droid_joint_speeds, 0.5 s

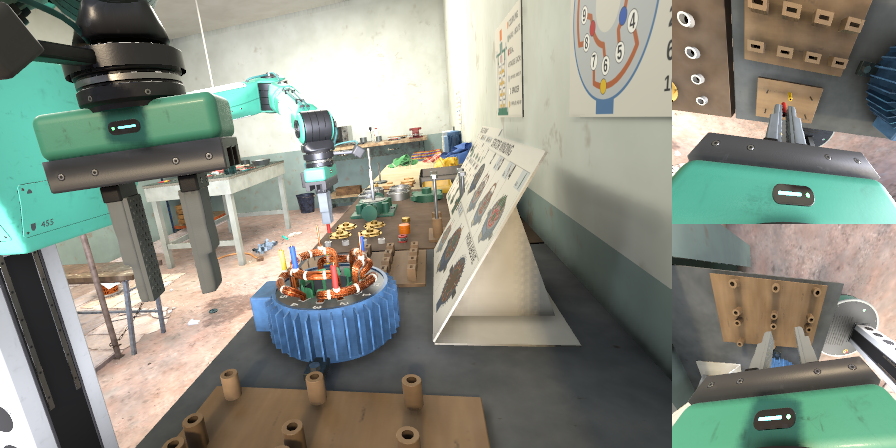R joints 104 60 -101 105 -83 89 -61, 568 -341 1034, 1 0 -100, -96 -26 -1, 32. L joints 106 55 -120 117 91 -71 58, 510 278 927, 1 -1 -100, -1 -100 1, 7. Torso joints 635. Base. Camera 750 -570 1122, -25 94 -23, 97 22 -13

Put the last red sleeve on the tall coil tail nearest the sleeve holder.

[0.01, 0.00, 0.00, 0.00, 0.00, 0.01, 0.00, 0.70, 0.10, -0.49, 0.22, -0.14, 0.28, -0.11, 0.30, 1.00, -0.003, 0.000, 0.000, 0.000]
